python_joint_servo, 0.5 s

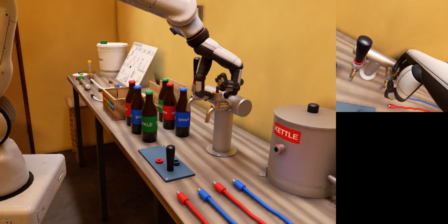R joints -15 8 99 -16 41 -3, 663 175 216, 0 -1 -100, 98 19 0, 21, tips 24 37 155, 24 97 157, 9 62 105, -14 57 94, -31 55 85. Torso joints 412. Base. Camera 449 -704 467, 7 95 -31, 100 -6 1
arm.servo_j([-0.269, 0.145, 1.735, -0.284, 0.721, -0.049])
arm.gripper.move(0.021)
arm.move_thumb(0.024, 0.037, 0.155)
arm.move_index(0.024, 0.097, 0.157)
arm.move_middle(0.009, 0.062, 0.105)
arm.move_ring(-0.014, 0.057, 0.094)
arm.move_little(-0.031, 0.055, 0.085)
torso.move(0.412)
base.move(0.000, 0.000, 0.000)

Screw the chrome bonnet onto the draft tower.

arm.servo_j([-0.145, 0.218, 1.645, 0.237, 0.882, -1.035])
arm.move_thumb(0.023, 0.036, 0.155)
arm.move_index(0.024, 0.096, 0.156)
arm.move_middle(0.009, 0.062, 0.104)
arm.move_ring(-0.014, 0.057, 0.093)
arm.move_little(-0.030, 0.056, 0.084)
